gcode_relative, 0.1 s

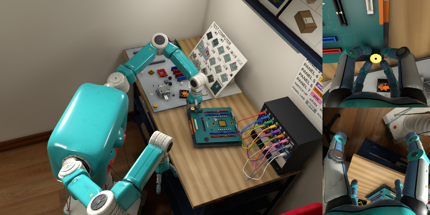R 367 -177 241, 0 -1 -100, -24 97 -1, 126, tips 0 -73 123, 72 0 123, 0 72 123, -72 0 123. L 451 398 49, 0 -1 -100, -52 -85 1, 29, tips 0 21 123, 21 0 123, 0 -21 123, -21 0 124. Base. Camera 454 -805 1326, -10 67 -73, 98 21 5

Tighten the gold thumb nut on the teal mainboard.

T2 G91 G1 X0.4 Y0.7 Z0.1 A0.0 B0.1 C11.0 S22.4
T2 M100 (thumb) 0.0 -5.0 0.0
T2 M100 (index) -5.1 0.0 0.4
T2 M100 (middle) 0.0 3.8 0.4
T2 M100 (ring) 5.1 0.0 0.0
